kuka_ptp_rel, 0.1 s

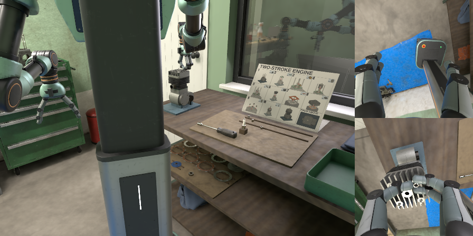R joints 44 16 59 11 -102 153, 636 -396 239, 0 0 -100, -95 -31 0, 0, tips 0 -9 129, 12 6 130, -12 6 130. L joints -29 17 132 17 -101 102, 276 257 166, -1 0 -100, 0 -100 0, 126, tips 0 75 145, 12 -74 147, -12 -74 147. Torso joints 873. Base. Camera -727 12 540, 89 -23 -40, -26 -97 -2

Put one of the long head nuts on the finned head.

R: PTP_REL {A1 0.01, A2 0.11, A3 -0.10, A4 0.23, A5 0.09, A6 1.38}
R: GRIP(4.8)
R: SET_thumb({thumb_x 0.0, thumb_y -4.0, thumb_z 1.0})
R: SET_index({index_x 0.0, index_y 4.0, index_z 0.0})
R: SET_middle({middle_x 0.0, middle_y 5.0, middle_z 0.0})
